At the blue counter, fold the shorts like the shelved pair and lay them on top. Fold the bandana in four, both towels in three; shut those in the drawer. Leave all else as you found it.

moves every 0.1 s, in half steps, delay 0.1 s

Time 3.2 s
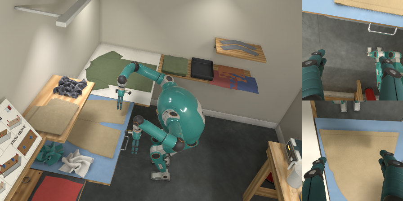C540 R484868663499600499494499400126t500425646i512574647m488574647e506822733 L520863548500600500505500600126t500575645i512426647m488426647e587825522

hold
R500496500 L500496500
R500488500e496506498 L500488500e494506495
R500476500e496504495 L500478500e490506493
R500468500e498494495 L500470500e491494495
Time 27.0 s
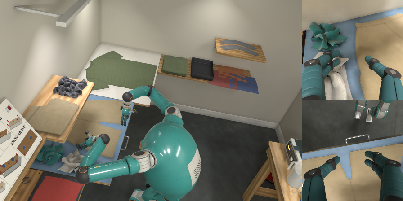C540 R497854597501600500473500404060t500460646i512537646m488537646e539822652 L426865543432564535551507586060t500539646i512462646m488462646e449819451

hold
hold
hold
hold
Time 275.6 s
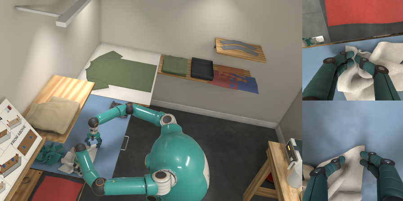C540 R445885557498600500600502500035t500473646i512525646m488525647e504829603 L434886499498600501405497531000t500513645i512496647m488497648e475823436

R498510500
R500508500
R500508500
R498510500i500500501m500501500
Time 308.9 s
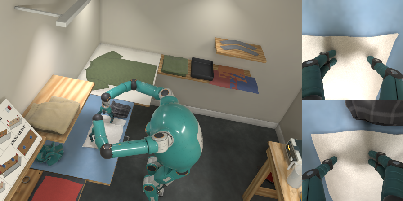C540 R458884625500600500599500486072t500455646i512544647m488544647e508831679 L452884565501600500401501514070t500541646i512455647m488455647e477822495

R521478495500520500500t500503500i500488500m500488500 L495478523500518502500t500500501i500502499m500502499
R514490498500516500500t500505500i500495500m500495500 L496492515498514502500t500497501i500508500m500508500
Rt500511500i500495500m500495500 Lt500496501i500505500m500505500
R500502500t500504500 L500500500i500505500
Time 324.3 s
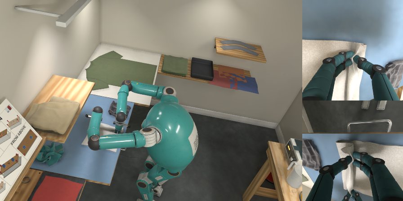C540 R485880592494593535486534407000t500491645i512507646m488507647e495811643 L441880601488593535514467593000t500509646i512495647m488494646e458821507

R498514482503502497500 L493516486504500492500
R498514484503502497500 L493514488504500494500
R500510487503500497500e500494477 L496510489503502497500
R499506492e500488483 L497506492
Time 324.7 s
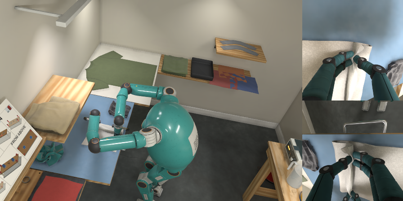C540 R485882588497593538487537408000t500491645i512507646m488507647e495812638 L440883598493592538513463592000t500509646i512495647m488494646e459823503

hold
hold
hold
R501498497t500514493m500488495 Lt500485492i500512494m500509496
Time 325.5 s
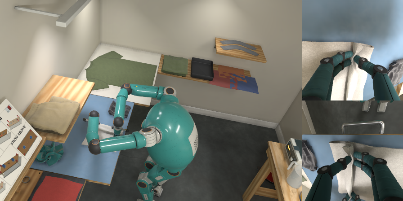C540 R485882587497592538487537408017t500482645i512517646m488515646e495812636 L439883597493592538513463592016t500517645i512485646m488483646e459823502

R499498496t500487500i500513500m500515500 L501498496t500514501m500487501
R499498496i500506500m500508500 L501498496t500505500i500493500m500494500
R499498496t500499500m500502500 L501498496
R498498494 L499498496
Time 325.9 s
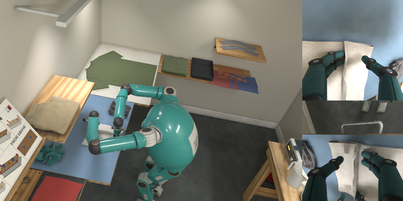C540 R485882586497592538487537408043t500469645i512529647m488529646e495811635 L439882595494592538513463592043t500531645i512471646m488471647e459823501

R500498494 L499498496
R501498496 L499498496
R499498496 L501498496
R499498496 L500498494
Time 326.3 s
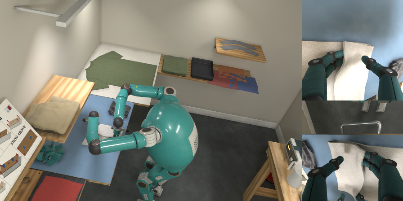C540 R484882585497592538487537408043t500469645i512529647m488529646e495811635 L439882595494592538513463592043t500531645i512471646m488470647e459822501

R501496496 L498498494
R501496496 L499498496
R499498496 L499498496
hold
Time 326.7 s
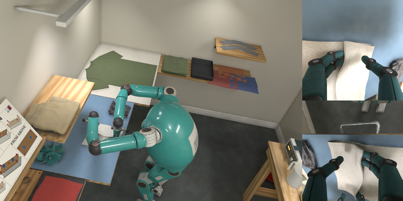C540 R484881584497592538487537408043t500469645i512529647m488529646e495811634 L439882594494592538513463592043t500531645i512471646m488470647e460822500

hold
R500500500
hold
R499500498
R498500490498500501500 L499498492498500501500
R498498482496500501500 L498496482496500501500
R495496470494500502500 L495494468494500502500
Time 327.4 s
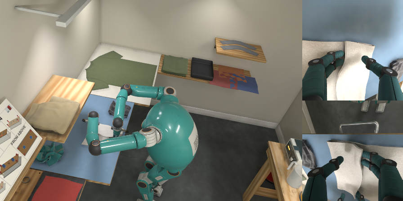C540 R484881583497593538487537408043t500469645i512529647m488529646e495811633 L439881593493593537513464592043t500531645i512471646m488470647e460822499

R493494458490500502500 L494494460493498505500
R492494454488500502500 L494496455489498504500
R491496457486502503500 L492496454486500503500
R491496458485500501500 L492496454485500501500
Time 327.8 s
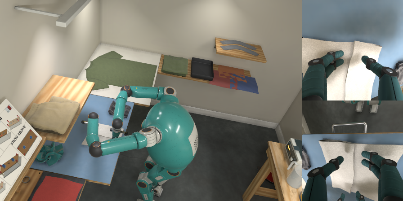C540 R483880575496595532486531406043t500469645i512529647m488529646e495812629 L438880584491594532513469594043t500531645i512471646m488470647e461819494

R491496458485500501500 L492496456485500501500
R491496458485500501500 L492496456484500502500
R489496457484500502500 L490494455484500502500
R489496459484500502500e501498491 L490496455485502501500
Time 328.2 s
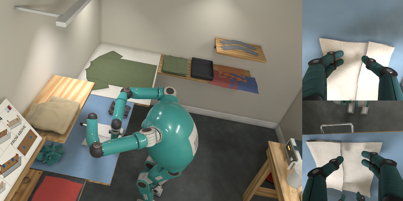C540 R480879564495598520486519403043t500469645i512529647m488529646e496813625 L436879573489597520514482597043t500531645i512471646m488470647e463815490

R491496458485500501500 L492496456485500501500
R491496465488500502500 L495496463487500500500e505484490
R494496477490500502500 L495496474492500501500e503486497
R498498488 L495500487494500500500
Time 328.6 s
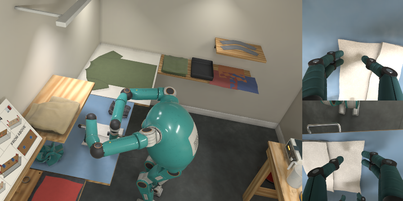C540 R478878555494599510486509401043t500469645i512529647m488529646e496813623 L434878564489599511514491599043t500531645i512471646m488470647e464812488

R499500496 L499500496
hold
R500500500
L500500500
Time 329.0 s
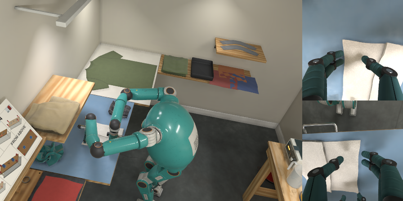C540 R478878554494599508485507401043t500469645i512529647m488529646e496813622 L434878563489599508514493599043t500531645i512471646m488470647e464812488

R500506500 L500508500
R501514502 L500514500499500498500
R501516502 L500518500499500496500
R501516502 L498516501499500496500
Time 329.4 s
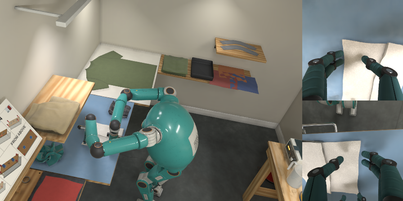C540 R478880555494599508486507401043t500469645i512529647m488529646e496815622 L434881563490599508514493599043t500531645i512471646m488470647e464814489

R500516500497500499500 L500516500
R500516500 L500516500501500497500
R501516502 L500518500501502496500
R503516501 L500516500499502496500
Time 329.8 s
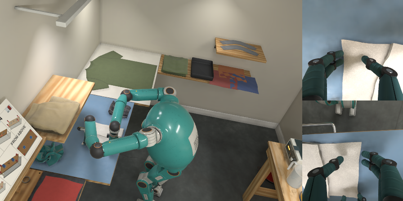C540 R478884555494600507486506401043t500469645i512529647m488529646e496817623 L434884563493599508515493599043t500531645i512471646m488470647e463815489

L500510500
R500504500
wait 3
R500502500 L500502500
R500504500 L500506500
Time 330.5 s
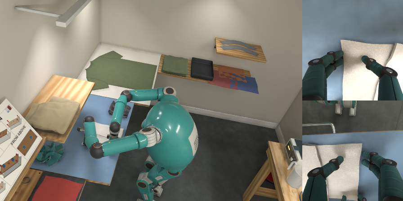C540 R478885555494600507486506401043t500469645i512529647m488529646e496818623 L434886563494600507515494599043t500531645i512471646m488470647e463816490

R500506500 L500508500
R498506501 L500506500
R498506501 L500506500
R499506503
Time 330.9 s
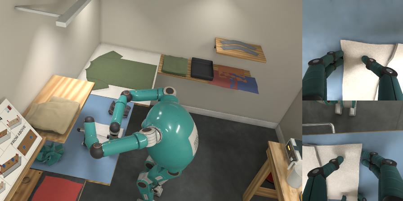C540 R478886555494600507486506401043t500469645i512529646m488529646e496818623 L434887563494600507515494599043t500531645i512471646m488471646e463817490

R499506503 L500506500
hold
Ri500501501
Li500500501m500500501
L498506501
hold
Rt500503500i500498501m500497500 Lt500497500i500504500m500502501
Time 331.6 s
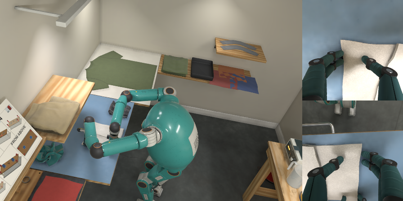C540 R478886555494600506486506401043t500469645i512529646m488529646e496819623 L434887563494600507515494599043t500531645i512471647m488471646e463817490

Rt500505500i500496501m500495500 Lt500495500i500506500m500504501
Rt500505500
Rt500505500i500496500m500496500 Lt500495500i500506499m500504500
Rt500505500i500495500m500496500 L501506502t500495500i500506500m500505500
Rt500505500m500496500 Lt500495500i500506500
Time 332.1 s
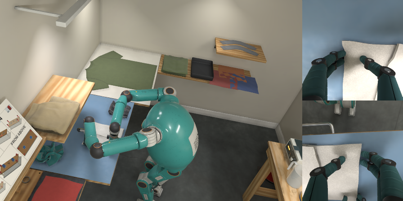C540 R478886555494600506486505401035t500474645i512528646m488525646e496819623 L434887563494600507515494599034t500526645i512476647m488472646e463817490

Rt500505500m500496500 L501504502t500495500i500505500
Rt500505500i500496500m500496500 Lt500495500i500506500m500504500
Rt500505500i500496500m500496500 Lt500495500i500506500m500504500
Rt500505500m500496500 L500506500t500495500i500505500m500504500
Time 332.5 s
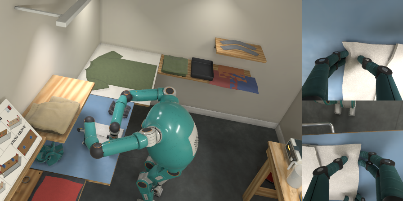C540 R478886555494600506485506401026t500480646i512525646m488520646e496819623 L434887563494600507515494599024t500520645i512483647m488475646e463817490

Rt500505500i500496500m500496500 Lt500495500i500506500m500504501
Rt500505500m500496501 Lt500495500i500506500
R501506502t500505500i500496501m500496501 Lt500495500i500506500m500504501
Rt500506500m500495500 Lt500495500i500506500m500505500
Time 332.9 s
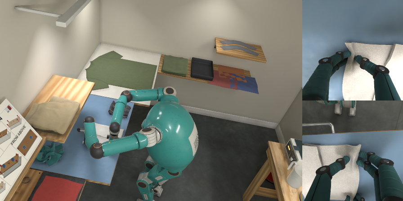C540 R478886555494600507485506401017t500485646i512522646m488516647e496819623 L434887563494600507515494599014t500514646i512489647m488478647e463817490

Rt500506500i500496501m500494500 Lt500494500i500506500m500506500
Rt500506499i500495500m500493499 Lt500494500i500507500m500505500
Rt500506500i500495500m500494500 Lt500493499i500507499m500505500
Rt500506499i500495500m500493499 Lt500499499i500504498m500505500
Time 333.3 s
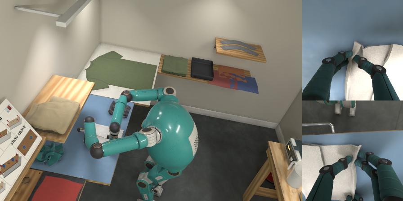C540 R478886555494600507485506401006t500491646i512519647m488510647e496819623 L434887563493600508515494599005t500510647i512493649m488484647e463817490

Rt500501499i500495500m500493499 Lm500506500
Ri500495500m500496499 Lm500506500
R500506500i500495500 L500508500t500498499m500506500
Ri500495500 Lm500506500
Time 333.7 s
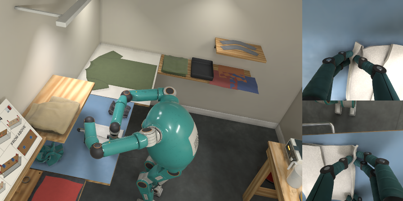C540 R478886555494600507486506401004t500490646i512514647m488509648e496819623 L434887563493599508515493599004t500512646i512493648m488489647e463817490

Ri500495500 L500506500i500503499m500506500
Rt500501500i500494500 Lm500506499
Ri500494500 Lm500507499
Ri500494500 Lm500507499
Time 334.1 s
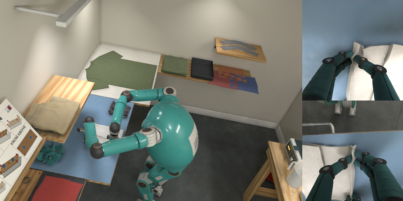C540 R478886555494600507486506401003t500490646i512511647m488508648e496819623 L434887563494600508515494599002t500512646i512493648m488492647e463817490

Rt500502499i500493499 Lm500507499
Ri500493499 Lt500493497i500507497m500505497
Ri500493499 Lt500487494i500511495m500509495
Ri500493499 L501506502t500482491i500515493m500513493
R499506504t500505498i500496498m500495498
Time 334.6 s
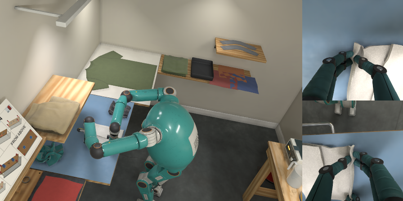C540 R478886555494600507485506401002t500489646i512507648m488508648e496819623 L434887563494600508515493599000t500511646i512495647m488494647e463817490

Rt500511495i500492496m500490496 Li500513494
Rt500517493i500488494m500486494 L500506500
Rt500518492i500486494m500486494
Rt500517492 L500506500
hold
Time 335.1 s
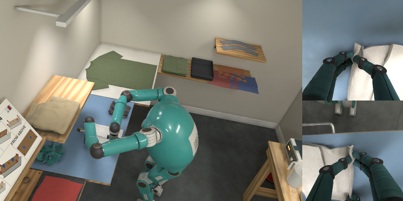C540 R478886555494600507486506401000t500490646i512506647m488507647e496819623 L434887563493599508515493599000t500510645i512496647m488495647e463817490

Ri500487494
L500508500
R500506500
hold
L500506500
hold
hold
hold
hold
L500508500
hold
L500506500
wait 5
L500508500
hold
hold
R499500504499500503500 L501500504499498503500
R500490506497500503500 L502490506498498507500
R502480510496500506500m500486494 L502478512496498512500
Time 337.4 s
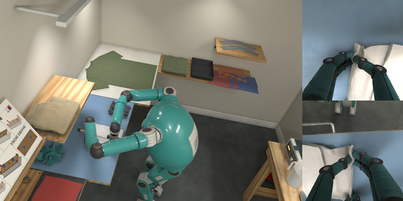C540 R478886555493600507485506401000t500490646i512506647m488507647e496818623 L434886563492599507514494599000t500510645i512496647m488495646e463817490

R503470514494500506500 L504470516495498515500
R505470519492500507500 L506470521492500514500
R504472522490500508500 L505472526490500514500
R503474526489500506500 L504474528490500514500
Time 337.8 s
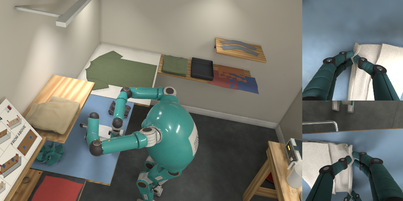C540 R479880559488599502485500401000t500490646i512506647m488506647e495815630 L435880567482598502514500599000t500510645i512496647m488495646e462814493

R504478528489500506500 L504476528490500512500
R506482528489500506500 L505482532489500510500
R507488531489500504500 L507486536489500506500
R506492534488500502500 L505488537489500504500
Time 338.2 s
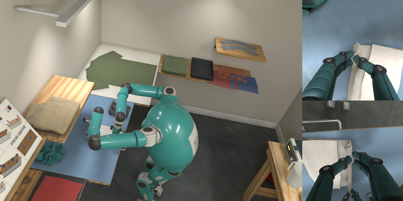C540 R480875565483598494486491401000t500490646i512506647m488506647e495813641 L436875574473596495514509599000t500510645i512496647m488495646e459813502

R504496535488500502500 L505492537489500504500
R504498535488500502500 L506496538488500502500
R506500534488500502500 L506500538488500502500
R506506534487500500500 L506506538487500500500t500484493
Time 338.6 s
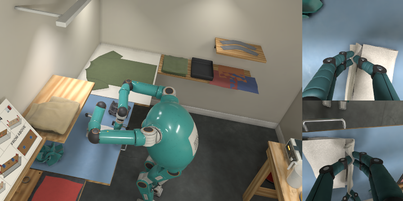C540 R481874572481597484486482403000t500490646i512506647m488506647e497815654 L437874582472595486514518597000t500510645i512496647m488495646e456812514

R505512532487500498500 L505510537487500498500
R503514533489500498500e520514554 L505512537489500498500
R505514532489500498500 L504512535489498498500
R505510526491500499500 L504510528491498499500
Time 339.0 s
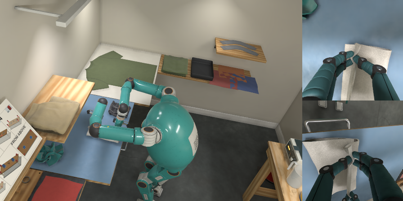C540 R482876579481595475486473405000t500490646i512506647m488506647e501819666 L438876590473594477514527595000t500510645i512495647m488495647e455814527

R502508518494498500500 L503508520493500498500
R501504508 L502506510
R501502502
hold
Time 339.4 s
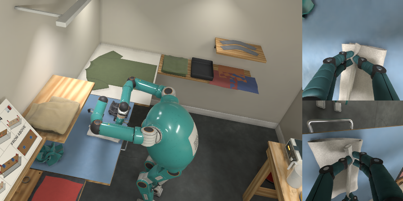C540 R482878582482594472487469406000t500490646i512506647m488506647e504821672 L438877593474593473514531594000t500509645i512495647m488495647e456815535

hold
R501502504499500498500 L499502504
R503504508497500497500 L502504510497498499500
R503506514495500498500 L501506515495498498500
R506506517494500496500 L501508519494498496500
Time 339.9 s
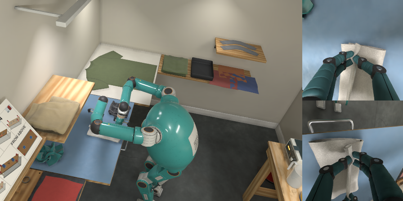C540 R483878583483594470486468406000t500490646i512506647m488506647e506822675 L439878594475593472513532594000t500509645i512495647m488495647e456816538

R506506517496500495500 L501510521496498495500
R505508515497498497500 L501510521496498495500
R505510515495498498500 L499510520494500496500
R505510513495498498500 L501510519495500498500
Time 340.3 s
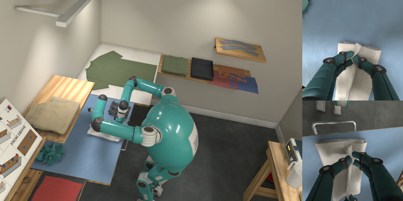C540 R484880587485593467486465407000t500490646i512506647m488506647e509824680 L439880599479592468513535593000t500509645i512495647m488495647e458817545

R504506511495500498500 L500508517497498499500
R505506507 L498506511497498499500
L498504507
hold
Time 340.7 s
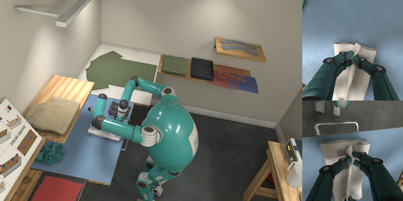C540 R484881589486592465486463408000t500490646i512506647m488506647e511825682 L439882602481592465513538592000t500509645i512495647m488495647e459818549

hold
hold
R503500501t500513494i500490495m500490495 L496498501t500488494i500510495m500509495
R503498503t500500497i500504498m500503498 L497498503t500501498i500496498m500496499
R504498505498498501500t500485499i500518499m500517499 L498496505t500516500i500483499m500482500
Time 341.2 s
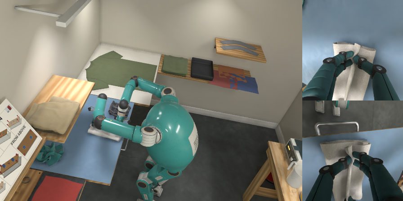C540 R484881590486592465486463408000t500490646i512506647m488507647e511825682 L439882602481592465513538592000t500509645i512495647m488494647e459818549

R504498505t500479500i500518500m500518499 L498496507t500521501i500477500m500481500
R501498504500500500500t500480501i500520500m500520500 L502498506t500519501i500478501m500479500e502490510
R499498504t500490500i500511500m500512500 L501498504t500510500i500488500m500488500e502484506
R499498504t500497500i500506500 L501498504t500503500i500495500m500494500e502484506
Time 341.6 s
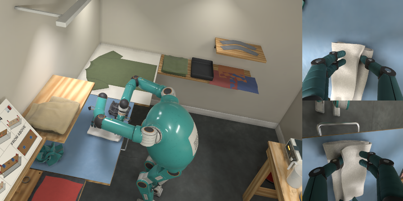C540 R485881591486592464486462408039t500470645i512526646m488526646e512825683 L439881603481592465513538592039t500529646i512473647m488473647e460817551

R500498506m500502500 L502498506e503486508
R500498506 L501498504
R499496504 L499498504
R501498504 L499500504
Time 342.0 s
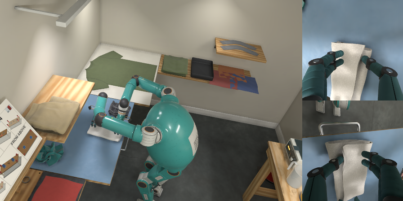C540 R485880592486592464486462408043t500469645i512529646m488530646e512824684 L439880604481592465513537592043t500531646i512471647m488470647e460814552

R502498506 L502498506
R500498506 L502496506
R499498504 L502496506
R499498504 L499498504
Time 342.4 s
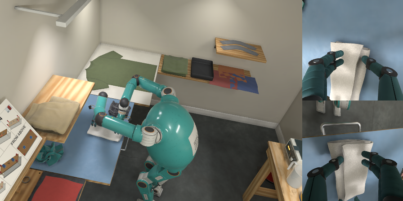C540 R485880593486592464486462408043t500469645i512529646m488530646e513824686 L440880606481592465513537592043t500531646i512470647m488470647e461814553

R501498504 L499498504
hold
hold
hold
R499498496506500500500 L500500494506500498500
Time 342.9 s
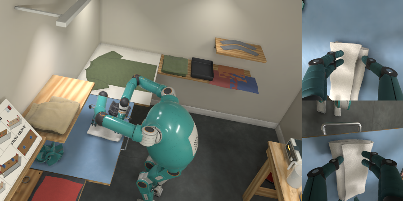C540 R485879593486592464486462408043t500469645i512529646m488530646e514824686 L440880606481592465513537592043t500531646i512470647m488470647e461814554

R497496491514500497500 L502498487513500495500
R494494483522500496500 L500494477521500494500
R494494479528500494500 L500494472525500493500
R494496479528498494500 L502498471527498492500
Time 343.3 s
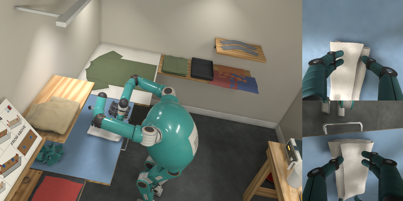C540 R484879591488596475486474405043t500469645i512529646m488530646e506819676 L440879603483596476514526595043t500531646i512470647m488470647e457814541

R495502481528498494500 L503504473527498492500
R495510485524500496500 L502512476522500490500
R495516487520500497500 L501516480519500489500
R497516491516500498500 L501516485516500490500
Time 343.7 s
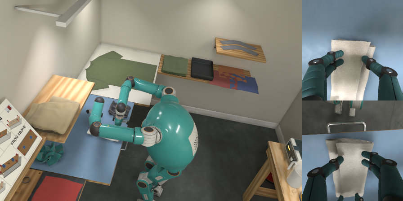C540 R483879588492599492486491401043t500469645i512529646m488530646e501816666 L441880598489599492515509599043t500531646i512470647m488470647e456815529

R497512492511500500500 L500512489511500494500
R499506496506500500500
L500502500
hold
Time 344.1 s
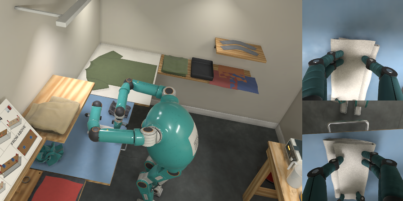C540 R483882587493600501485500401043t500469645i512529646m488530646e499816659 L441883596493600501515500599043t500531646i512470647m488470647e456818523

hold
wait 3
R500502500 L500502500
hold
R500502500 L500504500
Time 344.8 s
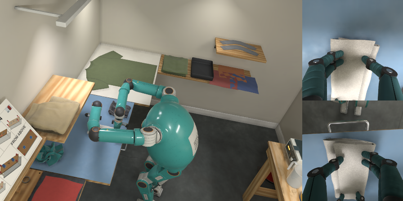C540 R483882587493600502486500401043t500469645i512529646m488530646e499816659 L441883596493600501515500599043t500531646i512470647m488470647e456818523

R500502500
R500504500 L500502500
L500502500
hold
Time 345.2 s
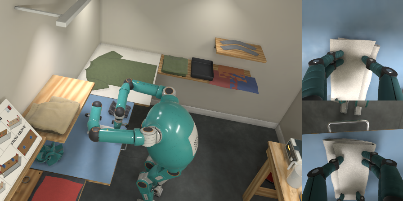C540 R483883587493600502486500401043t500469645i512529646m488530646e499816659 L441883596493600501515500599043t500531646i512470647m488470647e456818523

hold
hold
R501500502
R501502504 L501502504
R501502508 L501502508
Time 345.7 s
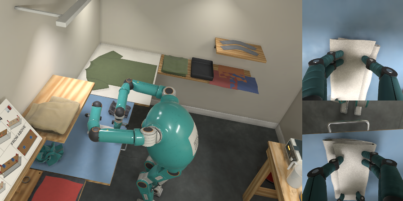C540 R483883587493600502486500401043t500469645i512529646m488530646e499816659 L441884596493600501515500599043t500531646i512470647m488470647e456818523

R502502512 L502502512
R504502516 L503502514
R505504519 L504502518
R505502526 L506502521
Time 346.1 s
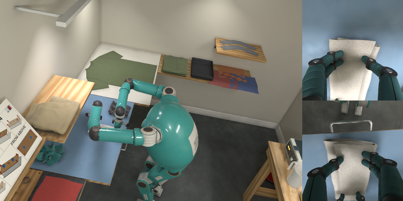C540 R483883590493600501486500401044t500469645i512530646m488530646e499817661 L441884599493600500515501599043t500531646i512470647m488470647e456819525

R507502530 L505502526
R507502531 L506500528m500501500
R507502531 L507500530
R508502533 L509502531
